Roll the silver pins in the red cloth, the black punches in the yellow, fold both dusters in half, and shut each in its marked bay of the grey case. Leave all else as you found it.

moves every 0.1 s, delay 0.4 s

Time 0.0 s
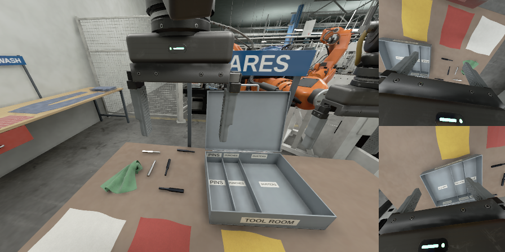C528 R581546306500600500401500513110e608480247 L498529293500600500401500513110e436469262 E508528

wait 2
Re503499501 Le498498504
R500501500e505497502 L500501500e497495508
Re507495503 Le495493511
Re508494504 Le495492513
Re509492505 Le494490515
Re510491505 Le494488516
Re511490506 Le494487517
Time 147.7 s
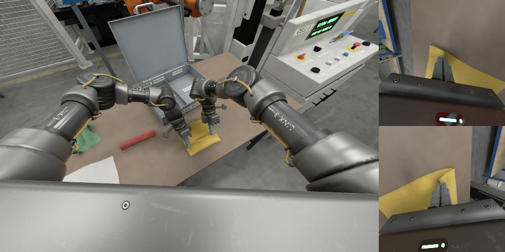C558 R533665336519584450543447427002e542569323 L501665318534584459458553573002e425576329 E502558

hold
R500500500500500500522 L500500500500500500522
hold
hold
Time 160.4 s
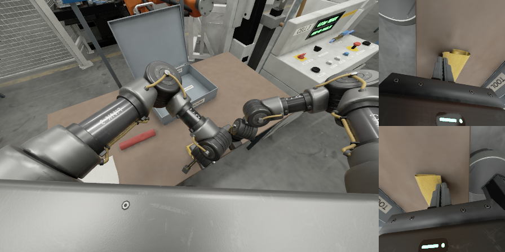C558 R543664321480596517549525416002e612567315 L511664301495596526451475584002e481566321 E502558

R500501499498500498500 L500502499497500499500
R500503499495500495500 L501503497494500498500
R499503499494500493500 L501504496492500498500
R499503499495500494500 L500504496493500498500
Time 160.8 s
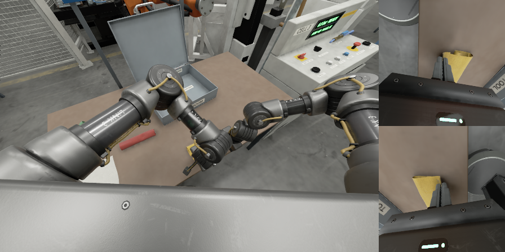C558 R544665321480596517549525416002e612567315 L512665301495596526451475584002e481566320 E502558

R500501499497500496500 L501502497495500499500
L501500499
L501500500500500500500
L500500500
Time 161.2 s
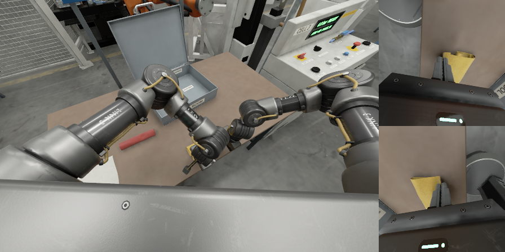C558 R544666320486598511550516415002e606566318 L512666300497598518451483585002e476567323 E502558

hold
hold
hold
hold
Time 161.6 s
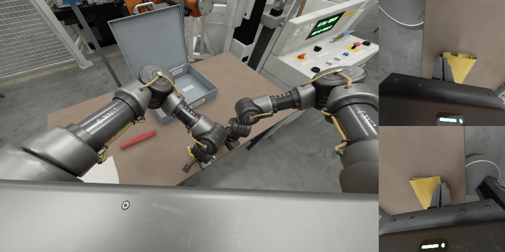C558 R544666320489599509550514415002e604565319 L512666300498599515451486586002e474568323 E502558

hold
R500500500500500500518 L500499500500500500518
R500499500
hold
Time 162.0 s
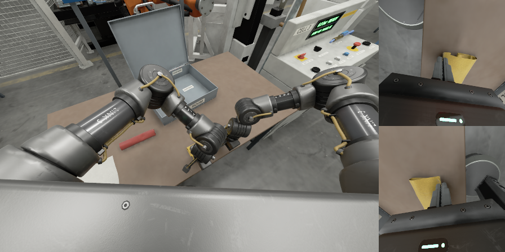C558 R544666320489599509550514415002e604565319 L512666299498599515451486586002e475568323 E502558

hold
hold
hold
hold
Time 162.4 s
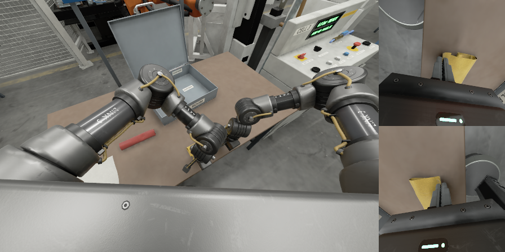C558 R544666320489599509550514415012e604565319 L512666299498599515451486586018e475567323 E502558

hold
hold
R499498501500500500510 L499498500499500500510
R499497502500500499520 L499496501499499500520
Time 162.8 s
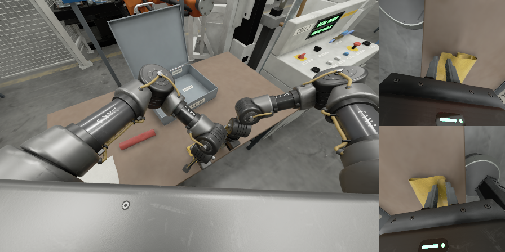C558 R544666320489599509550514415020e604565319 L512666300498599515451486586020e474567323 E502558

R499496503 L498495502499499500500
R499496502499501498516 L498496502498499500519
R499498502e492494504 L498498502498500500500
R499501502499500498500 L498501501498500500500
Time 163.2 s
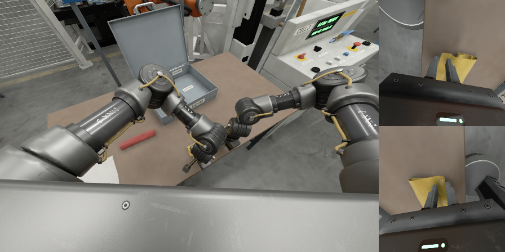C558 R544665321489599509550514415021e604564319 L512666300498599514450486586020e474567324 E502558

R500503502 L499503501498500500500
R500505501499500498500 L499505501498500500500
R500505501 L499505501498500500500e497501501
R499504501499500499500 L499505500498500500503
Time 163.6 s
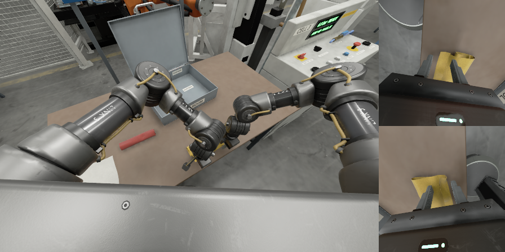C558 R543665322491599508550512414044e601563321 L511664300497599512450488586044e472566325 E502558

R500503500
R500501500
hold
hold
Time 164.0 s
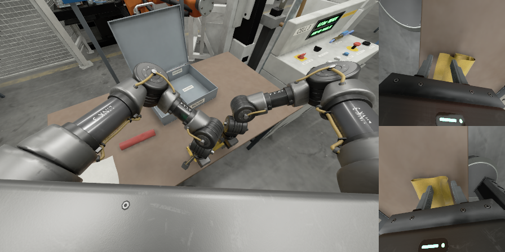C558 R543666322493600507550510414044e599564321 L511666301497600509450491586044e470567325 E502558

hold
hold
hold
R502501496497500496500 L502502497496500499497
R504503493494500494496 L504503494492500498493
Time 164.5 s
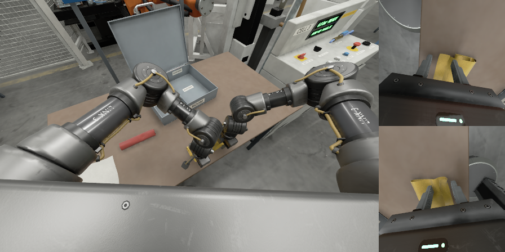C558 R543667322494600507550509414044e599564321 L511667301497600508450491586047e470567325 E502558

R504503492495500495500 L504503493493500498500
R504502493497500497492 L503501493497500499496
R504501492 L504501493
R504500492500500500496 L505500493500500500495
R504500493500500500500 L504500493
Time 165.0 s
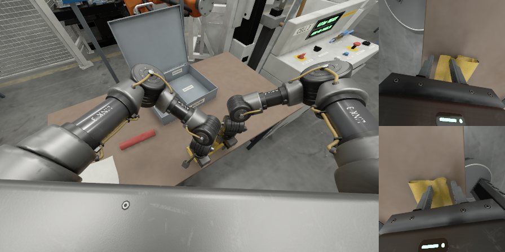C558 R545668320499600501551501414040e596564322 L512668299499600501449499586040e468569326 E502558

R504500493500500500494 L503500494500500500496
R504500494500500500495 L503500494
R504500493500500500497 L504500494500500500495
R504500493 L504500493
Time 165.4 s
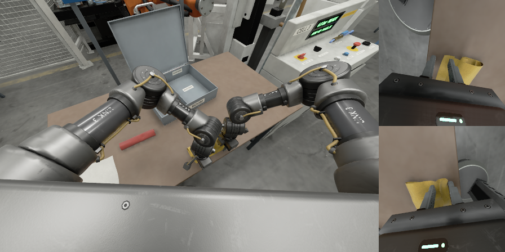C558 R546668317500600500551500414032e596564322 L514668296499600500449500586031e469570325 E502558

R504500493500500500491 L503499494500500500497
R504499493 L503498494
R504498493 L503497495
R503496495 L502496496
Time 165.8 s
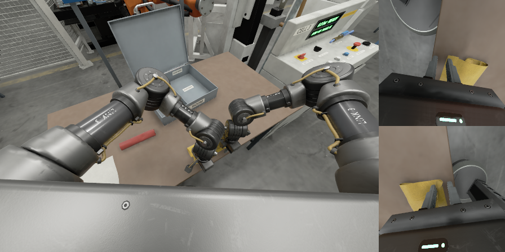C558 R548668315500600500551500414023e598565322 L515668293499600500449500586022e471571324 E502558

R502495496 L502494498
R501493498 L501493498
R500492499 L500493499
R500492499 L500493499
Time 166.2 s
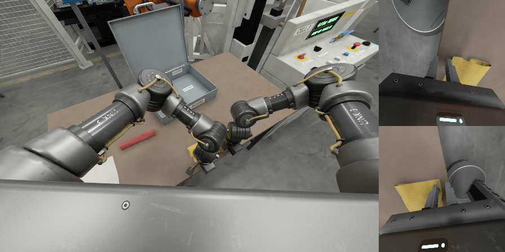C558 R549667312500600500551500414018e600565321 L516667291499600500450500586019e473570323 E502558

R500492499 L500493499
R500492499 L501493499
R500493499 L501493499
R500496499
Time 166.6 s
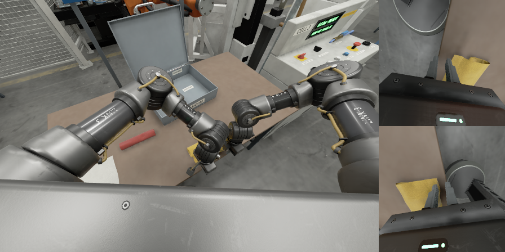C558 R550664311500600500551500414018e601562321 L517664291499600500449500586019e474568324 E502558

R500498500
hold
hold
R496500502499500500505 L482489502500500499505e486487508
